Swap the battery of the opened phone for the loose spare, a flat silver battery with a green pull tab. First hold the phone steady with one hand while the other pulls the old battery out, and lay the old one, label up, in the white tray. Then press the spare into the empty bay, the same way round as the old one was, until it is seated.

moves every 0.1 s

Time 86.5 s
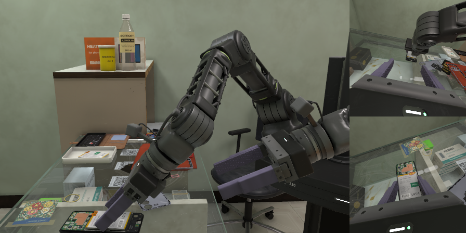C514 R461588382433574502504500600060e537503452 L519561372409542503504500600085e643481396

hold
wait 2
R500499500500500500510
R500499500500500500507
R501499501
hold
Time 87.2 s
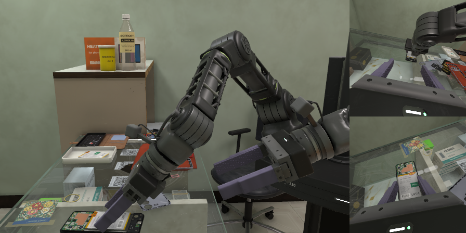C514 R461589382433575503504500600060e536504452 L519561372409542503504500600085e643481396

hold
hold
R501497501
R501493501
R498492501500500500460
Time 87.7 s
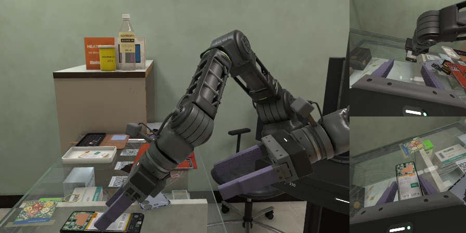C514 R461587382433574503504500600067e537503452 L519561372409542503504500600085e643481396

R493494501500500500460
R493497501501500500467
hold
R500501501
R501504501
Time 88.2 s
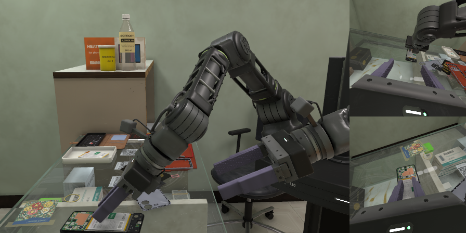C514 R459586382433575503504499600025e536504452 L519561372409542503504500600085e643481396

R501507501
R500507500
R500506500
R500506501
R500509501
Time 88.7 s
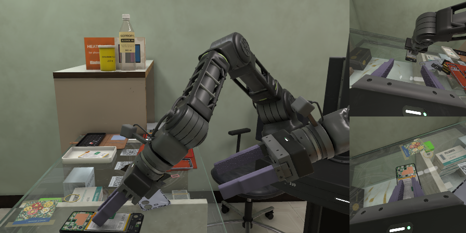C514 R458589382433574503504500600025e536505451 L519561372409542503504500600085e642481396

R500511501
R499512501500500499500
hold
hold
hold
R499505501
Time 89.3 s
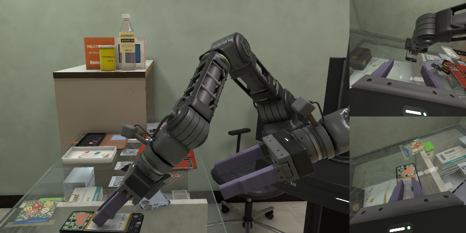C514 R458589382432574503504500600025e536505451 L519561372409542503504500600085e642481396

R500496501500500498540
R501483501500500497540
R504473501499500494540
R510479501499500488540
R513492500499500482540
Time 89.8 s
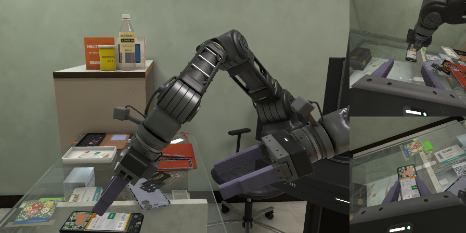C514 R461581382444583502504500600051e535503454 L519561372409542503504500600085e643481396

R512499500499500483538
R510500500499500487500
R506499500500500493500
R502499501500500498500
hold
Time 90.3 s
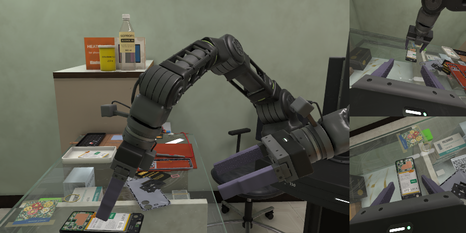C514 R464581382458591502504500600085e532506454 L519561372409542503504500600085e643481396

hold
hold
hold
R501500501
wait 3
R501507500e496505500
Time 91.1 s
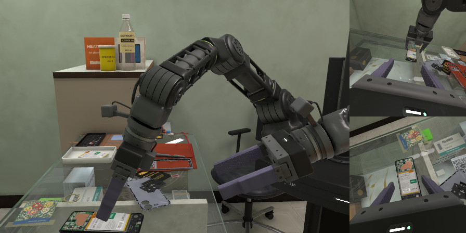C514 R464581382458591502504500600085e532506455 L519561372409542503504500600085e643481396

R501514500
R500515500
R500511500
R501509501
R501508501
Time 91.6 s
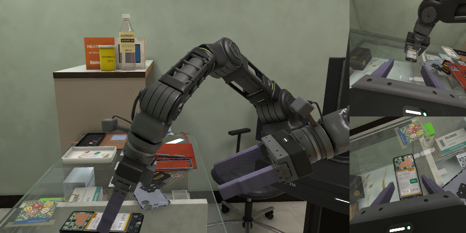C514 R464589382458591502504500600085e531508454 L519561372409542503504500600085e643481396

R501508500
R501507500
R501504501
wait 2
R501501501500500500492
hold
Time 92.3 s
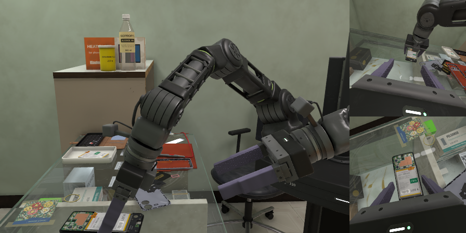C514 R464591382458591502504500600085e530509454 L519561372409542503504500600085e643481396

hold
hold
hold
hold
R500501501500500500481
hold
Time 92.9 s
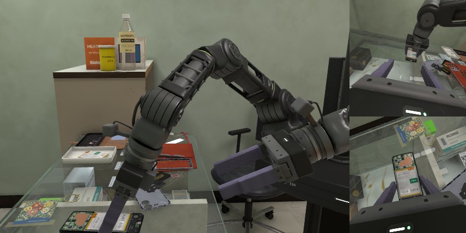C514 R464591382458591502504500600073e530509454 L519561372409542503504500600085e643481396

hold
hold
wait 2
R501495501
R501485501
R502474506
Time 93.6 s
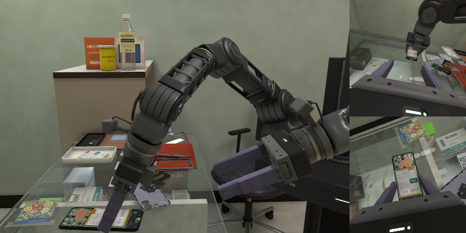C514 R464587382458591502504500600072e531508454 L519561372409542503504500600085e643481396

R506468515
R509474527
R512487539500499500500
R513497545
R514499546
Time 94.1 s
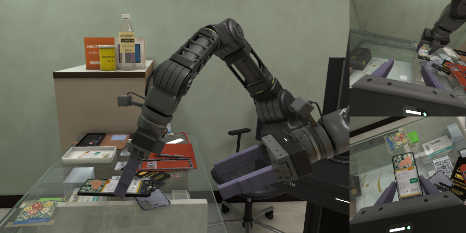C514 R469579401457591501502501600072e535494470 L519561372409542503504500600085e643481396

R514499545501500500500
R514499546501499500500
R514499546
R514499546
R514499545
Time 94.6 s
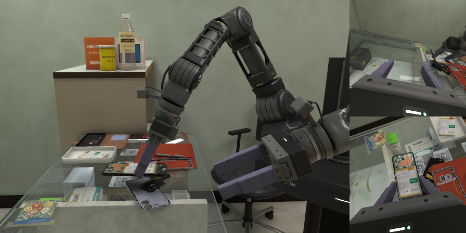C514 R476579426457590500501500600072e546484489 L519561372409542503504500600085e642481396

R514498545500499500500
R514498546
R515499545500499499500
R514499545
R514499545501500500500
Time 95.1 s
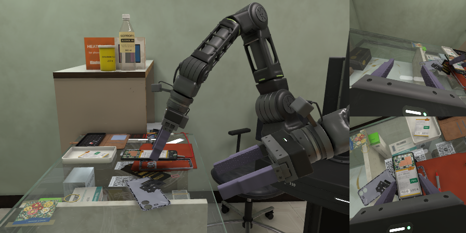C514 R483579452458591499499501600072e561479506 L519561372409542503504500600085e642481396

R514499545501499500500
R514499546
R514498546e535500516
R514498545
R514500544501499500500
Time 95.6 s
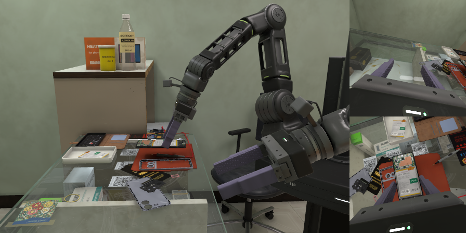C514 R489579477458591499498500600072e580478517 L519561372409542503504500600085e642481396

R513501541
R510506532
R507514519500500500500
R504519509
R501518503
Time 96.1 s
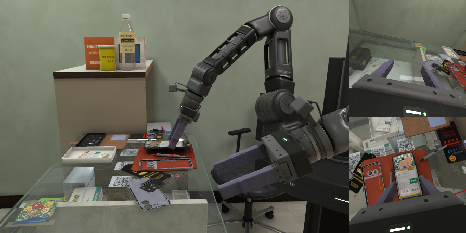C514 R493586489458591499497500600072e588479520 L519561372409542503504500600085e642481396

R501515500
R501510500
R501506500
hold
hold
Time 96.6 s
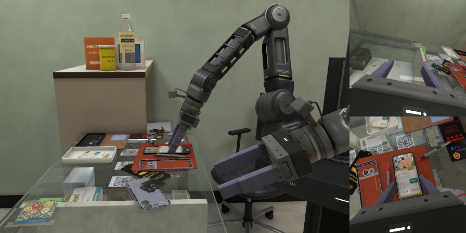C514 R493590489457591499497500600072e584478517 L519561372409542503504500600085e642481396

hold
R502501500500500500510
R502501500500500500509
hold
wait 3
R501496500
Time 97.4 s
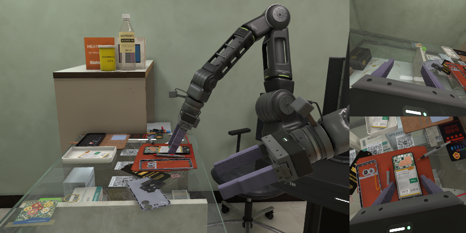C514 R493590489457590498497500600081e584478518 L519561372409542503504500600085e642481396

R501488500
R503476500500500500509
R509468500
R513465500
R515465500
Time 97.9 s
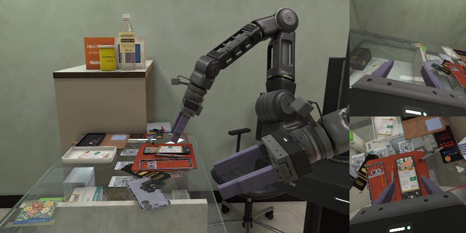C514 R496577489457590499497500600084e595482523 L519561372409542503504500600085e642481396

R515469500
R512476500
R507485500
R503494500
hold
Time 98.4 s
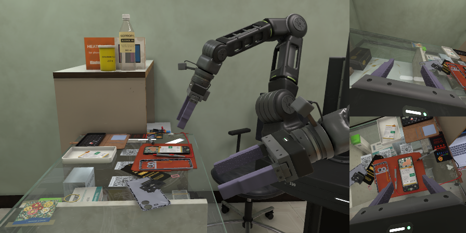C514 R501566489457590499497500600090e604486527 L519561372409542503504500600085e642481396

hold
hold
hold
hold
hold
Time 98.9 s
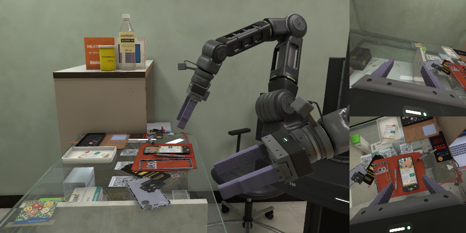C514 R501566489458591499497500600090e603486527 L519561372409542503504500600085e642481396

hold
hold
hold
hold
hold
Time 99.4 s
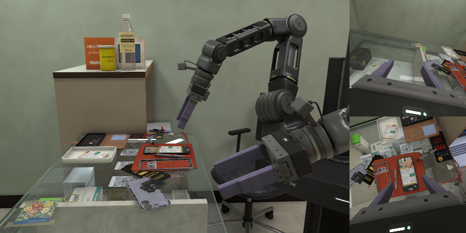C514 R501566489458591499497500600090e603486527 L519561372409542503504500600085e642481396

done
